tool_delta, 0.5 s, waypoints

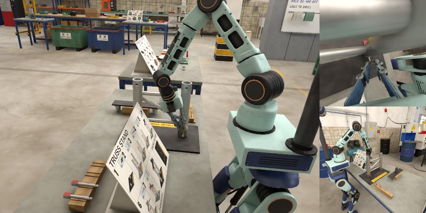R 126 563 993, 39 91 18, 92 -37 -10, 19. Base. Camera 671, 2 42 91, 100 -4 0

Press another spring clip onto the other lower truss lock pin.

R500498504500500500481 B500500500
